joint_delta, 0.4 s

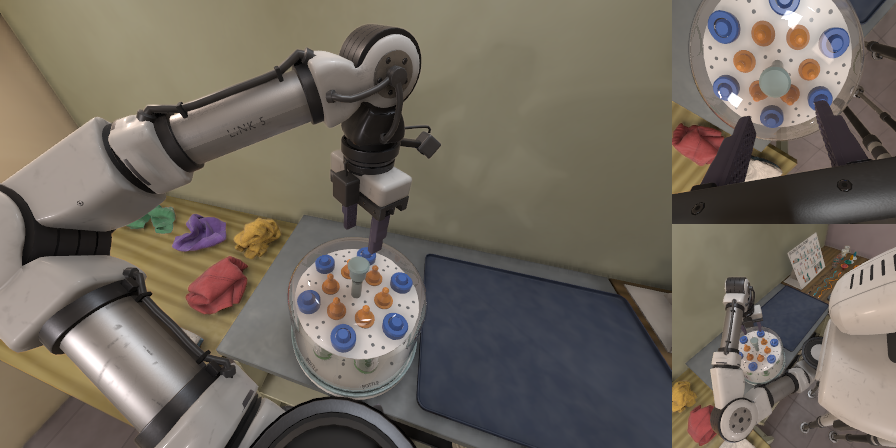R joints -62 113 53 123 -130 -104 -16, 538 -51 357, 0 0 -100, -85 -52 0, 54. Torso joints 687. Base. Camera 254 -2 627, 75 -2 -66, -3 -100 0

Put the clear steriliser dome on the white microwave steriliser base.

done
